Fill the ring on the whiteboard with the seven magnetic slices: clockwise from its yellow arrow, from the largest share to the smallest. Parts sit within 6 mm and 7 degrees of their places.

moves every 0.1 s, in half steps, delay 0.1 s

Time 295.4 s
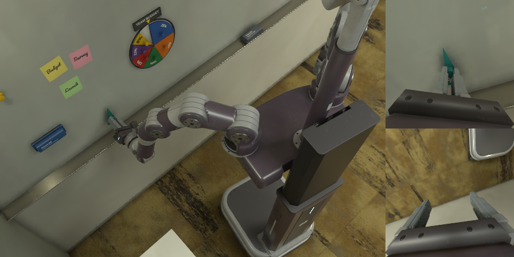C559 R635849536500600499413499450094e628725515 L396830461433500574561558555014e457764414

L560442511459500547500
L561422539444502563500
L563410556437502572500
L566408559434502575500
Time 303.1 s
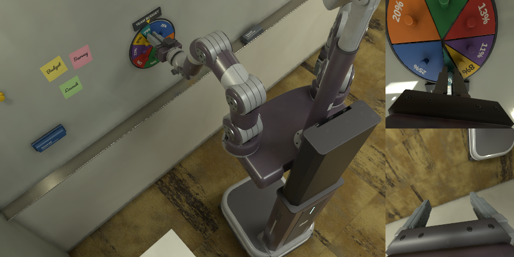C559 R635849536500600499413499450094e628725515 L445758509433500574428474435015e504699435

L511500486
hold
hold
hold
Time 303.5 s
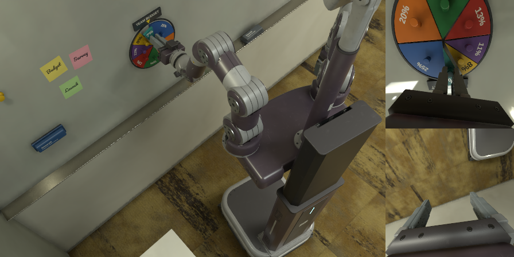C559 R635849536500600499413499450094e628725515 L445758508433500574428474435015e504699435

hold
hold
L498502496
L496504499501500498500
L491504505
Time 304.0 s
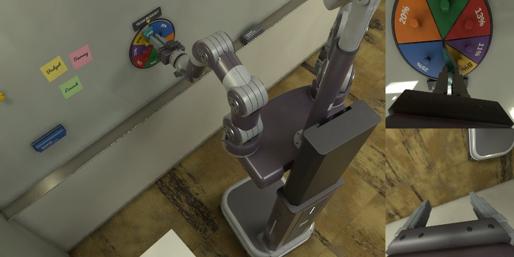C559 R636849536500600499413499450094e628725515 L445759508433500574428474435015e504700435

L487500510
L487498507
L489500504
L493500502
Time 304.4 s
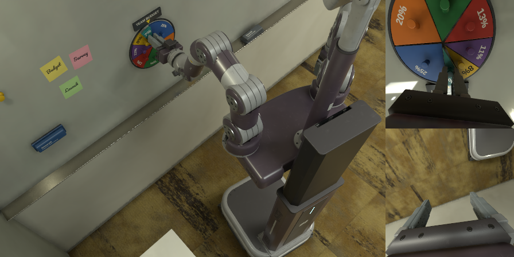C559 R635849536500600499413499450094e628725515 L443759511433500574428475435015e503701437

L493502502
hold
hold
hold
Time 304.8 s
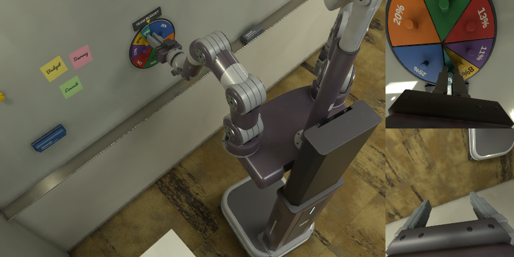C559 R636849536500600499413499450094e628725515 L442759511433500574428475435015e502701437

L497500498
L498500496498500499510
hold
hold
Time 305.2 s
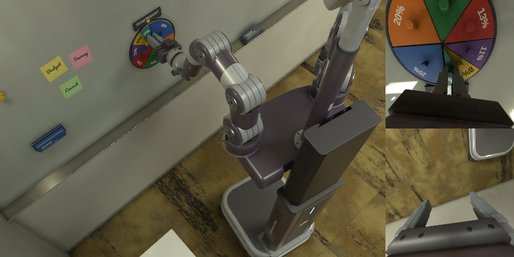C559 R635849536500600499413499450094e628725515 L442759511433501574428475435015e502701437

hold
hold
hold
hold
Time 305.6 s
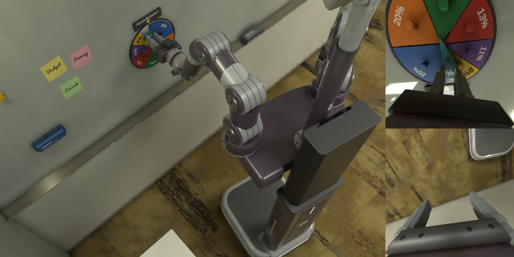C559 R635849536500600499413499450094e628725515 L442759511433501574428475436025e502701437

hold
L509502502499498504500
L518504506497498508500
L516508502
L506510495
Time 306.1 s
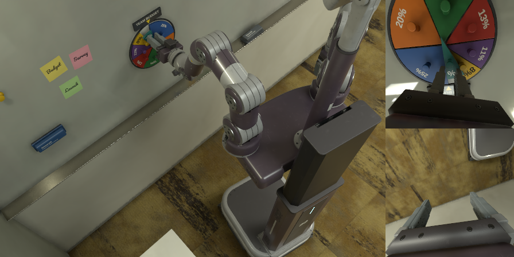C559 R635849536500600499413499450094e628725515 L445760512432500574429471435025e503702438

L499516492
L495520491
L496516492
L496510495
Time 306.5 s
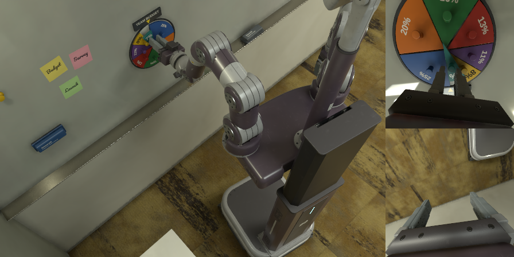C559 R635849536500600499413499450094e628725515 L444764511432500574429471435025e502704440

hold
hold
hold
L498500496500500500488
hold
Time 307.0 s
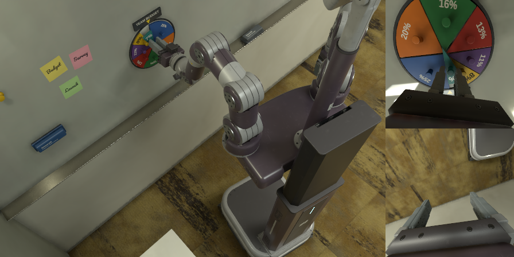C559 R636849536500600499413499450094e628725515 L444765511433500574429471435025e501705440

L499500494
L501500493
L502498494
L503496492500500500493
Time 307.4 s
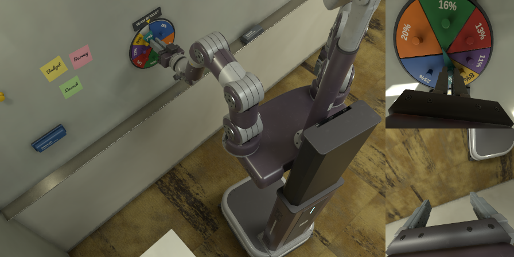C559 R636849536500600499413499450094e628725515 L444765510433500574429471435014e502705440

L509492489500500500493
L512488484500500500493
L507474485498500503500
L497462488496502505500
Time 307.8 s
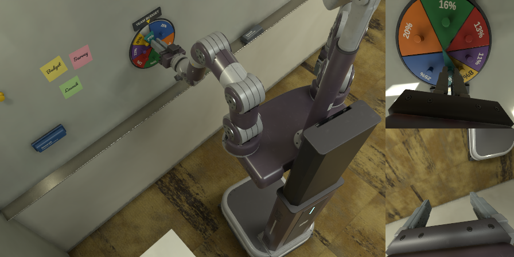C559 R635849536500600499413499450094e628725515 L446764508433500574429471436014e503702437

L495472494496502502500
L497490498
hold
L498498499
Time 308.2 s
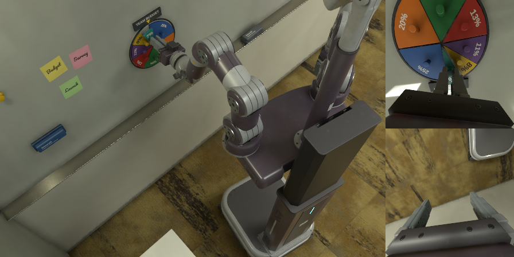C559 R635849536500600499413499450094e628725515 L446759507433501574429468437014e504699435

hold
hold
hold
L496498502502500501509
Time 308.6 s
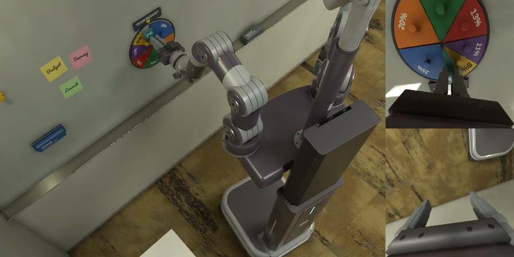C559 R636849536500600499413499450094e628725515 L445759508433501574429468437014e504699435

L493498509502498501500
L489500511
L491498508
L492498504
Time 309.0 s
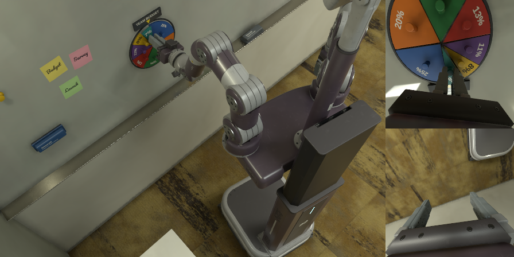C559 R635849536500600499413499450094e628725515 L444759510433500574430468436014e503700437

L493496502
L494498501500500500509
L494500501
hold
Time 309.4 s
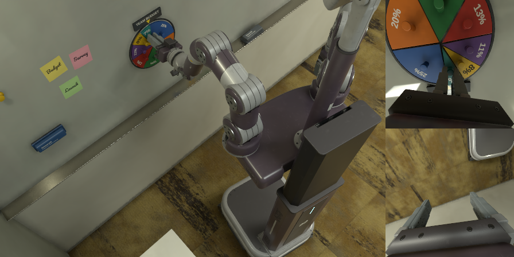C559 R636849536500600499413499450094e628725515 L443759511433500574430468436015e503701437

L498498499
hold
hold
hold
